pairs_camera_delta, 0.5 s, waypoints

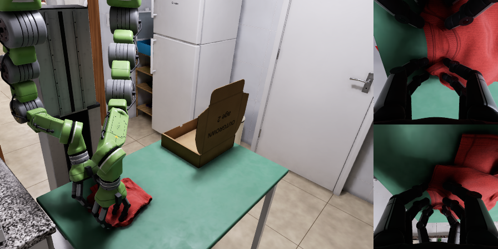R -322 266 963, 23 95 20, 68 -31 66, 27, tips 18 -22 147, 18 21 146, -18 22 147, -18 -22 146. L -246 307 910, -10 86 50, 68 -30 67, 27, tips 19 21 146, 18 -22 147, -18 -22 146, -18 22 146. Base. Camera 747, 7 -87 -48

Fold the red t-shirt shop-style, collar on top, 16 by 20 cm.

R: position x=+0 y=+6 z=+3 grip=-1 index index_x=+0 index_y=+0 index_z=+0 middle middle_x=+0 middle_y=+0 middle_z=+0 ring ring_x=+0 ring_y=+0 ring_z=+0 | L: position x=+1 y=+5 z=+2 grip=+1 thumb thumb_x=+0 thumb_y=+0 thumb_z=+0 index index_x=+0 index_y=-1 index_z=+0 middle middle_x=+0 middle_y=+0 middle_z=+0 ring ring_x=+0 ring_y=+0 ring_z=+0 | base forward=+0 left=+0 turn_left=+0.0
